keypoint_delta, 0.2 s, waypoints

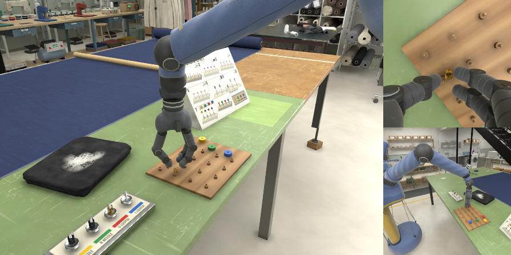R -53 514 839, 0 100 0, 94 0 35, 17, tips 0 -20 177, 15 19 178, -15 19 178. Base. Camera 1422, 0 43 90, 100 0 0

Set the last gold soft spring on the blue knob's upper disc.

R499508500498500496504500506t500500500i500500500m500500500 B500500500
